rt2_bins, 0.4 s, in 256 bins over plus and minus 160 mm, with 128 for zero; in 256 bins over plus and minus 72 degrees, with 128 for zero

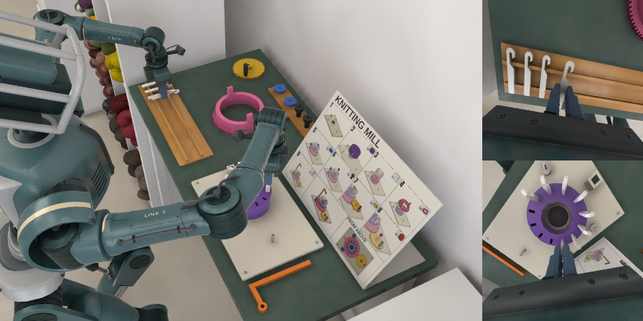R 540 -80 116, -1 0 -100, 42 91 0, 4. L 376 423 52, 2 -1 -100, 6 -100 1, 11. Base. Camera 184 -861 1143, 23 63 -74, 94 -34 0

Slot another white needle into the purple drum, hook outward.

0 128 128 125 128 128 128 210 141 84 155 121 117 105 255 128 128 128
